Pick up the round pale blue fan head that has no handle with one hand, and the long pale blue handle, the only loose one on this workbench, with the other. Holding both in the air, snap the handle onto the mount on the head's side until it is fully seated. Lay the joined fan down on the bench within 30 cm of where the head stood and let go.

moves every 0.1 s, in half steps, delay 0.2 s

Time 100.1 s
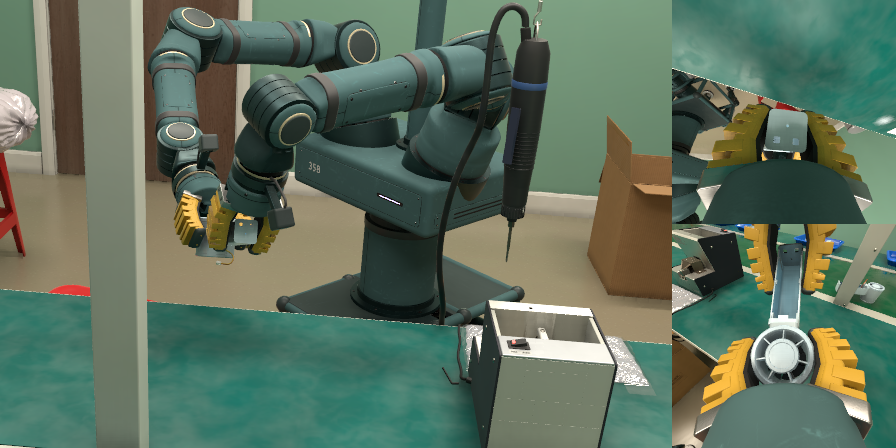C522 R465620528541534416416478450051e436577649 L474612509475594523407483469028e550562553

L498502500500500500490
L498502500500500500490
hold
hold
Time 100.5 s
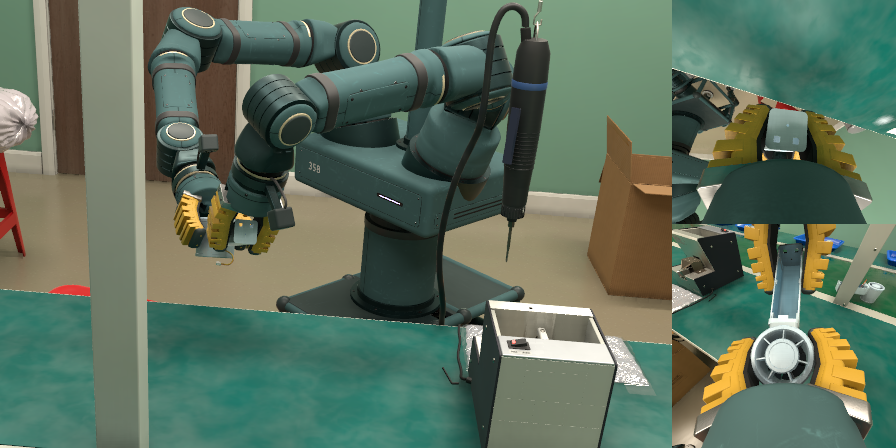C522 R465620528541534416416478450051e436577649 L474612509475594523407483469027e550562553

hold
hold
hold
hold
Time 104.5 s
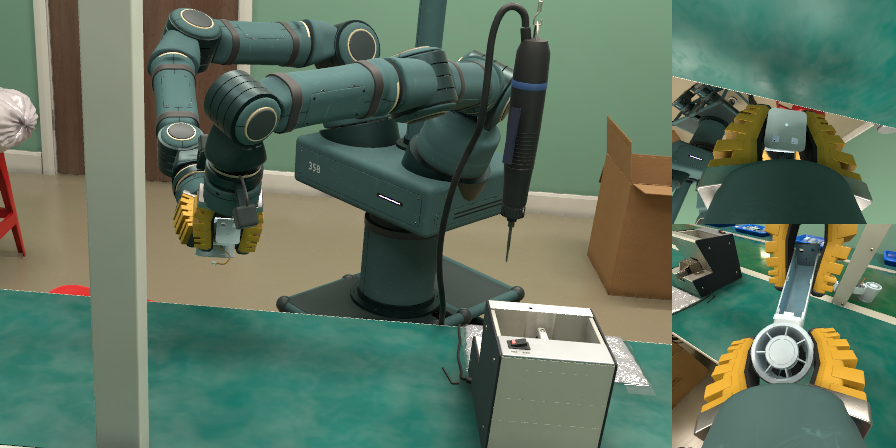C522 R465620528540533415415479452051e436578650 L470612507489596527401492486027e532569557

hold
hold
hold
hold
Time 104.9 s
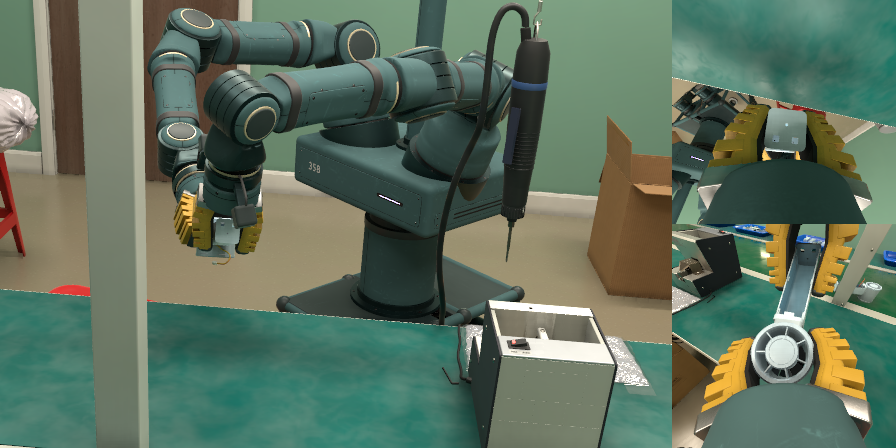C522 R465620528540533415415479452051e436578650 L470612507489596527401492487027e531569557

hold
hold
hold
hold
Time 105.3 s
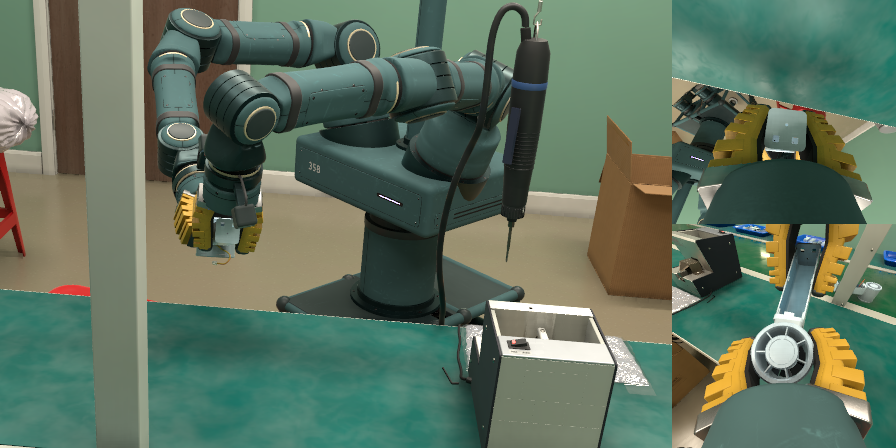C522 R465620528540533415415479452051e436578650 L470612507489596527401492487027e531569557

hold
hold
hold
L498500500499504502500
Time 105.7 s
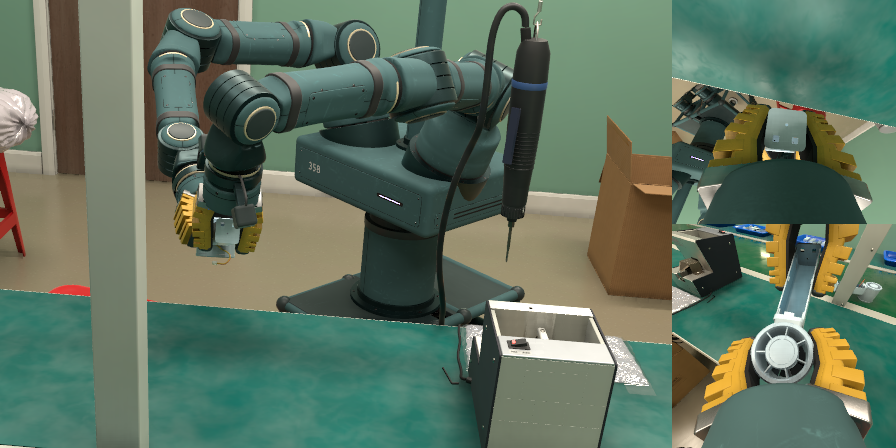C522 R465620528540533415415479451051e436578650 L470612507489596527401492487027e531569557

L498498500495506505500
L498498500494508508500
L498496500494508508500
L498496500494510508500
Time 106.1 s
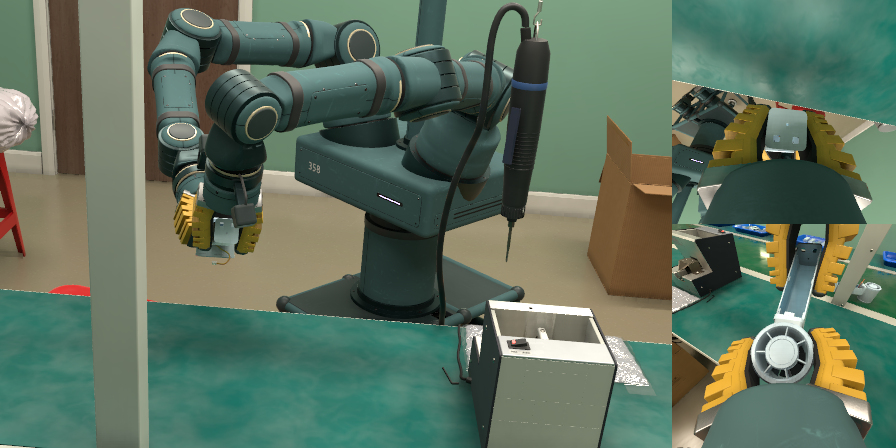C522 R465620528540533415415478452051e436578650 L469611507487596525401490488027e533569557

L498496500494510510500
L500496500494510510500
L500496500496508509500
hold
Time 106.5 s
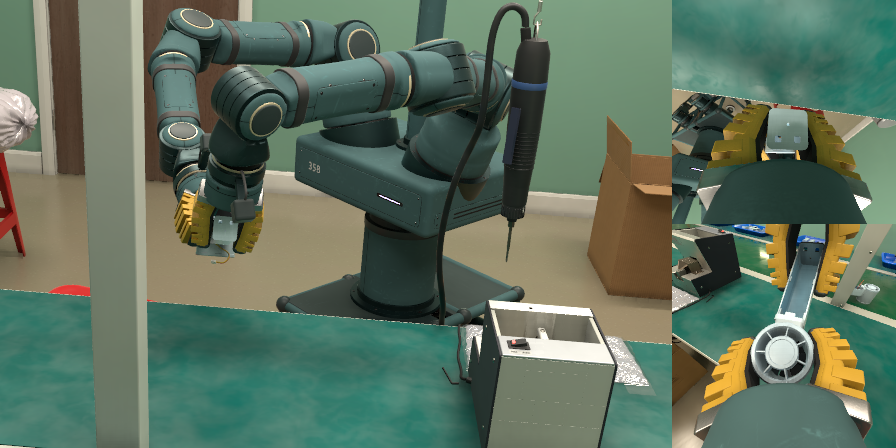C522 R465620528540533414415477452051e436578650 L469611507483596522402485492028e537566555

hold
L500498500499504502500
hold
hold
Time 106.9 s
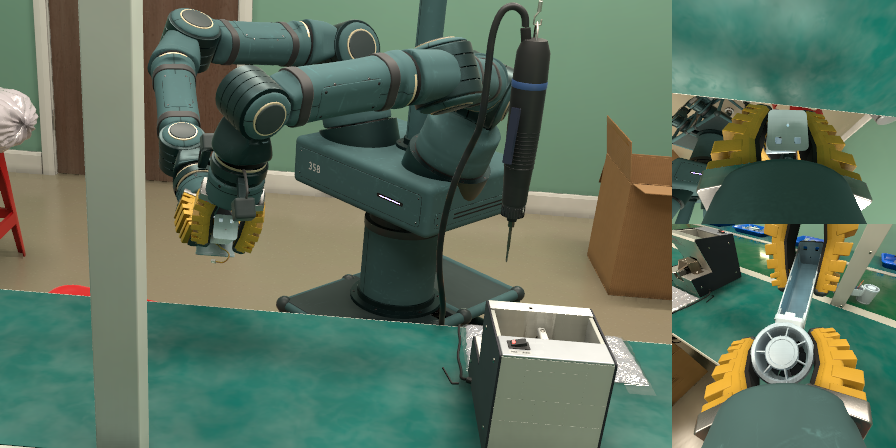C522 R465620528540533414415477452051e436578650 L469611507481596521402482494028e540565555

hold
R502502500502494501500
R502502500501492504500
R502502500499488506500
